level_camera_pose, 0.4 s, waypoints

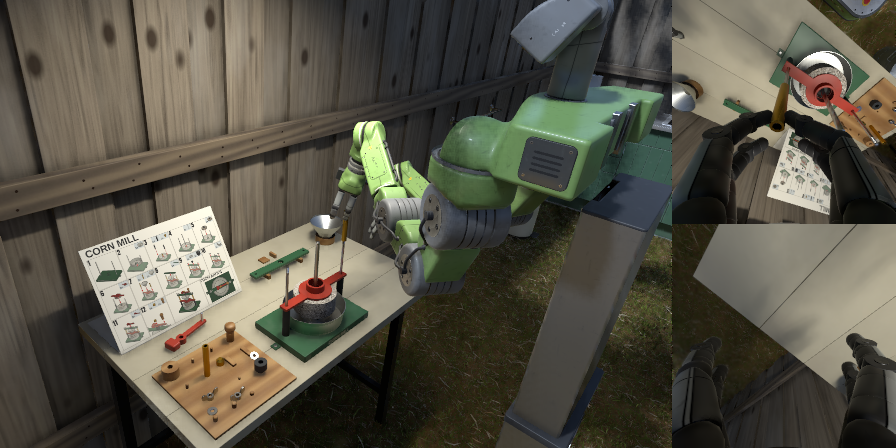R 264 802 1498, -1 99 14, -100 0 -8, 126, tips 18 -77 145, 18 77 145, -18 78 145, -18 -77 145. L 57 599 1233, -23 97 11, -19 7 -98, 9, tips 19 6 145, 18 -19 146, -18 -26 147, -18 26 146. Base. Camera 932, 3 46 89, 100 -7 0
R566701625499599514400500492126t500500500i500500500m500500500r500500500 L514650558477597511481507402009t500500500i500500500m500500500r500500500 B500500500

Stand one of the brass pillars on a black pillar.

Rr500500501 L514667558477597511481507402000t500487494i500518493
